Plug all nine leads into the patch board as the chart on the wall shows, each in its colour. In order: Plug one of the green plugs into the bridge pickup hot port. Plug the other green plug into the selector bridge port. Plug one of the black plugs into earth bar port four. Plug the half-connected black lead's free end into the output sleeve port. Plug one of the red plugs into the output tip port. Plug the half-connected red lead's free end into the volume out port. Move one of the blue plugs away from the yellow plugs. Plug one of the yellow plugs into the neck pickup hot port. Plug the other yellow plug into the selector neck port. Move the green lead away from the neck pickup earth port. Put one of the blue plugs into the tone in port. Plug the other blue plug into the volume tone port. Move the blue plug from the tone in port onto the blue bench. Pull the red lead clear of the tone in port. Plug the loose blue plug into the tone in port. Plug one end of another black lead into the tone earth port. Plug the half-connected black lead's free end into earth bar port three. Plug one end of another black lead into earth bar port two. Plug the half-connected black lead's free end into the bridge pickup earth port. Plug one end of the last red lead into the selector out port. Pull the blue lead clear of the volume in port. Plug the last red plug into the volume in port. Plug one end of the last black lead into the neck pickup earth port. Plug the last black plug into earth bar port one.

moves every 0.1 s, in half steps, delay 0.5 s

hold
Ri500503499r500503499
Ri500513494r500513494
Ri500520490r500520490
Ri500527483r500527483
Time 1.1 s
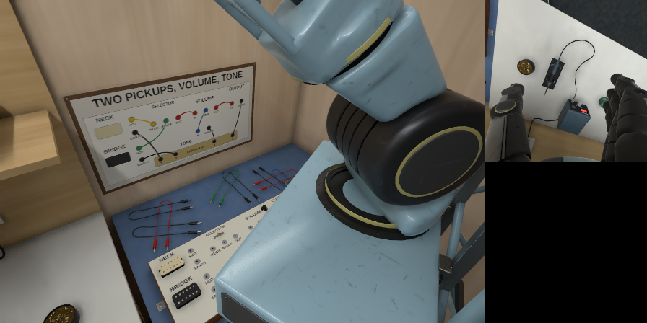C536 R376608276500600500445501416152t500408676i530590678m500590678r470590678e455458302

Ri500521485r500521485
Ri500513489r500513489
Ri500507494r500507494
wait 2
B495500500
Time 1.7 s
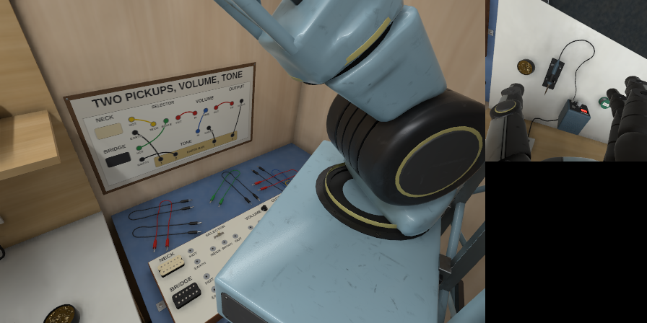C536 R376608276500600500445501416152t500407676i530615665m500590678r470615665e455458302

B482500500
B466500500
B454500500
B449500501
B452500501
B462500500
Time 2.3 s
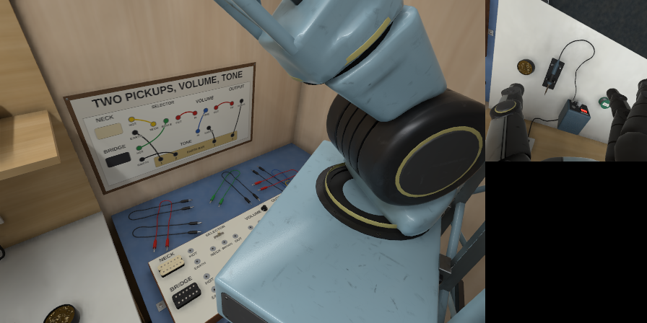C536 R377608276501600500445501416152t500407676i530625657m500590678r470625657e457458301

B478500500
hold
hold
hold
hold
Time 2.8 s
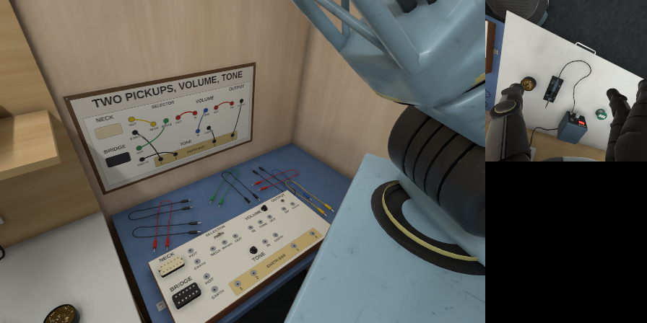C536 R397608262500600501445501416152t500407676i530625657m500590678r470625657e477458288

hold
R499500502
hold
hold
R502498501
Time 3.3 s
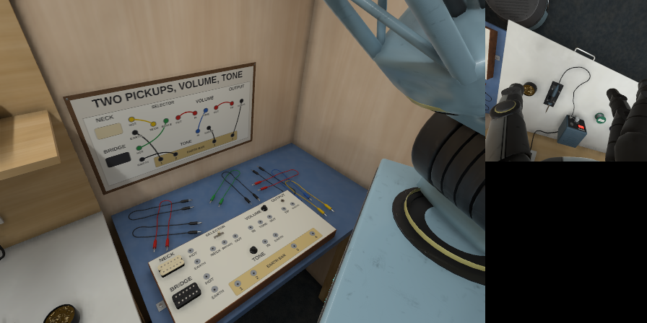C536 R400608261500600500445501416152t500407676i530625657m500590678r470625657e478458287

R506500513t500504500m500497500
R512500526t500507500m500493500
R521500549t500510500m500490500
R530500566500502500500t500510499m500490499
R537500584t500509499m500490499
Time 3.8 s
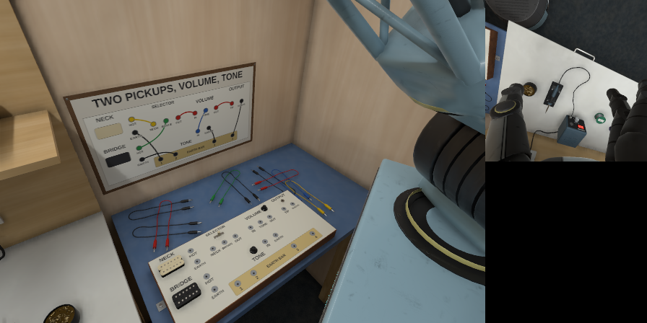C536 R400608261500600500445501416152t500407676i530625657m500590678r470625657e478458287

R543498597500502500500t500508500m500490500
R548498608t500506500m500490500
R548498608500502500500t500506500m500489500
R548500608t500507500m500489500
R548500608t500508499m500489500
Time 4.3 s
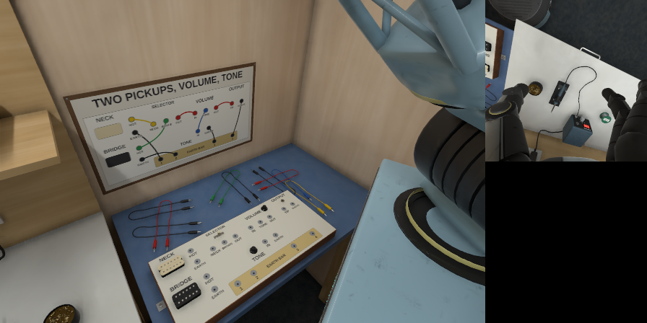C536 R404608272500600500445501417134t500420676i530625657m500577678r470625657e481453294

R547500610501502498500t500508499m500489500
R548500608t500508500m500489500
R548500608500502500500t500508500m500489497
R548500608500502500500t500509500m500489492e528486550
R548500608t500510500m500489488e526488549
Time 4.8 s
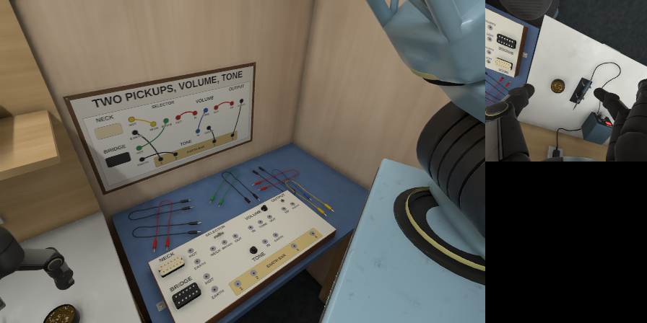C536 R415608296500600500444500417111t500428676i530625657m500563678r470625657e487448306

R548500608501502498500t500510500m500490486
R547500610t500509499m500490490
R548500608t500510494m500490495
R548500608500502500500t500511489m500490498
R548498608t500511485m500490499
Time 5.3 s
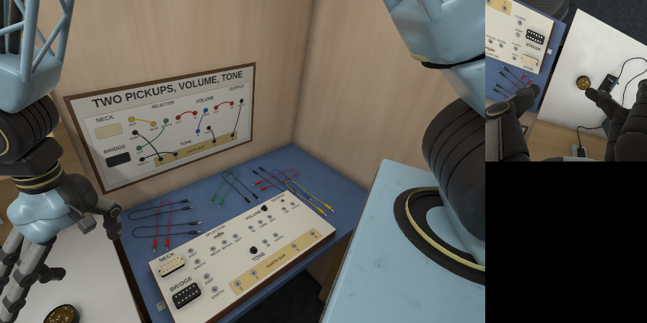C536 R428608325500600500443500418081t500440676i530625657m500544674r470625657e494443322

R548500608t500510487m500495500
R548500608503502499500t500509492m500495500
R548500608503504499500t500507497
R547498607t500506500
R547500610500502500500t500505501
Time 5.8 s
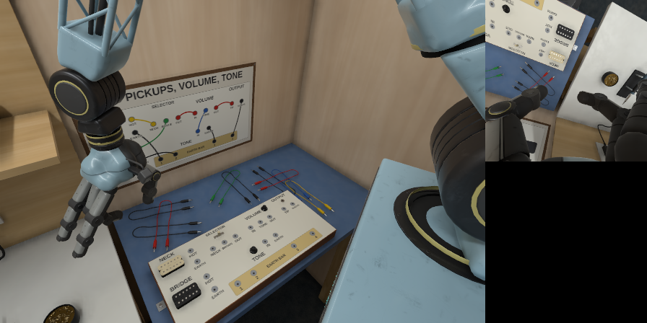C536 R441608355500600500441500419045t500458668i530625657m500526660r470625657e503442341

R549500611t500506501
R550500609500502500500t500505500
R547500607t500505500e530512547
R548500605t500501499i500499501m500497499r500499501
R548500608t500505497i500495505m500490495r500495505
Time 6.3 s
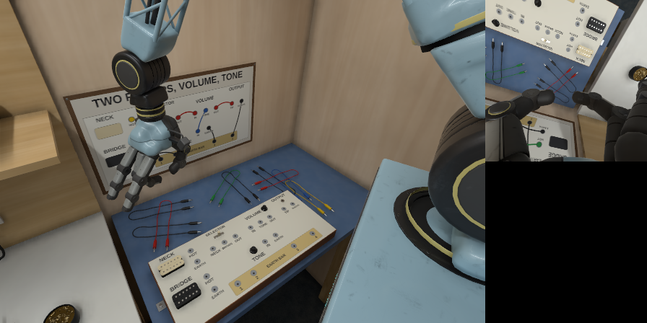C536 R454608383500600500440500420027t500470657i530625657m500520660r470625657e512443356

R550500609502502501500t500502500i500500501m500500501r500500501
R549502606500504500500i500501499m500503502r500501499
R544504600
R540512591i500502498r500502498
R533524575503502499500i500503497m500501500r500503497
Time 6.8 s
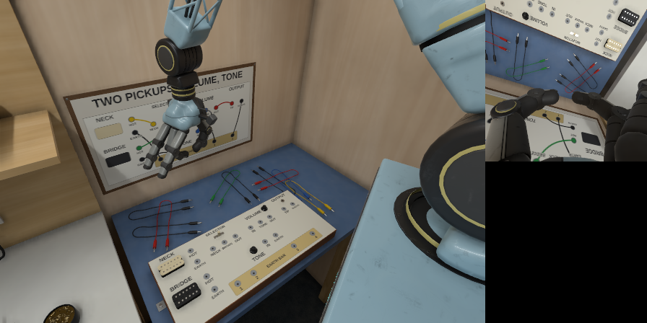C536 R466608412500600500439500420019t500476658i530624657m500518659r470624657e521446370

R526536556
R513544532
R507546516
R503538507i500504496r500504496
R502524501
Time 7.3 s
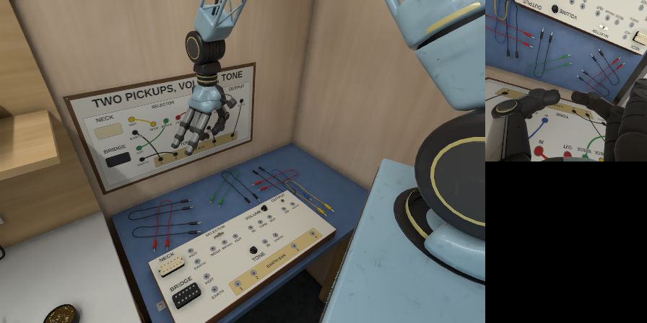C536 R477609436500600499438499421018t500478658i530622659m500519660r470622659e528452381

R501512498
hold
hold
hold
R512500500500502500500
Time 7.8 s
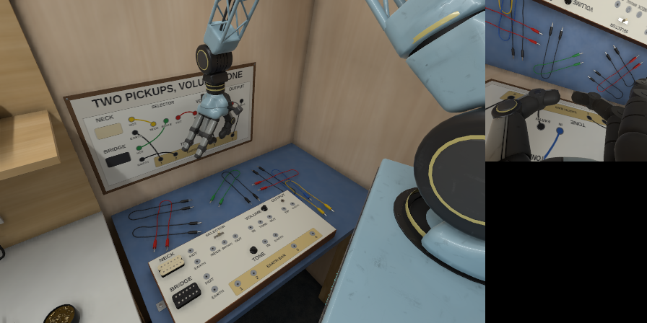C536 R480620444500600500438500422018t500478658i530622659m500519660r470622659e527461389

R529500499500504500500
R550500498500506500500
R568498500500506500500
R590500499500506500500
R606498500500508500500
R614500498499508502500
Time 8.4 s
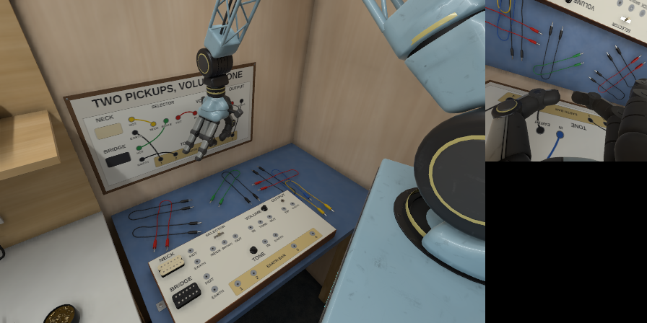C536 R481621444500600500437500422018t500478658i530622659m500519660r470622659e527461389

R613500500500508500500e560480502
R613500500500506500500e558482501
R614500498498506499500
R616500499498508499500
R618498500500508500500
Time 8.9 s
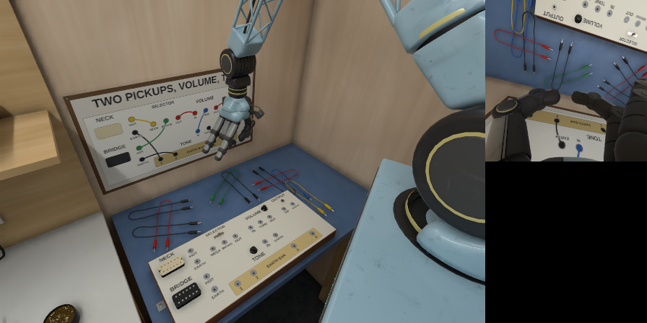C536 R504621444500600500432500427018t500478658i530622659m500519660r470622659e541455390

R616500499500508500500
R614500498500508500500
R615500501501508498500
R615500501499508497500
R614500498498506499500
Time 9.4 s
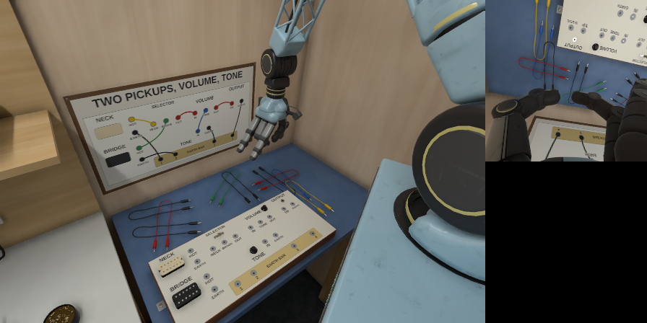C536 R530621444500600500428500430018t500478658i530622659m500519660r470622659e554452391

R610498498500506500500
R597498499500508500500
R580500500500508500500
R557500500501506498500
R538500500501504498500e511500497
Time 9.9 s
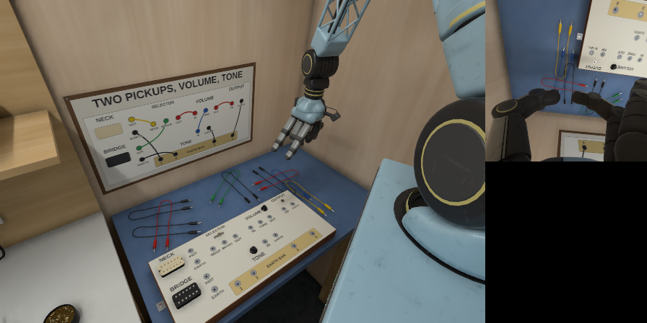C536 R563621444500600500423500436018t500478658i530622659m500519660r470622659e577450390

R519500500
hold
hold
hold
R491498499500494500500
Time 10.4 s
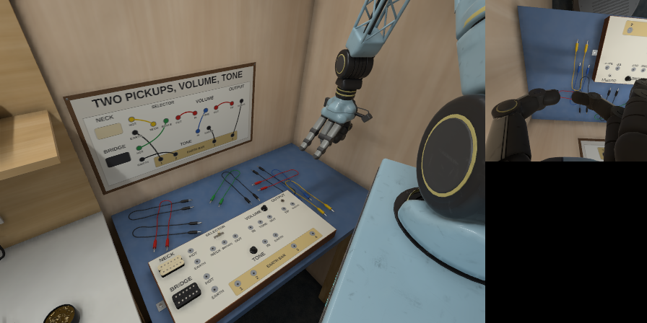C536 R585621444500600500420500441018t500478658i530622659m500519660r470622659e588450389

R482498498500486500500
R471500498500474500500
R457500497500466500500
R444500496500462500500
R434500497500460500500
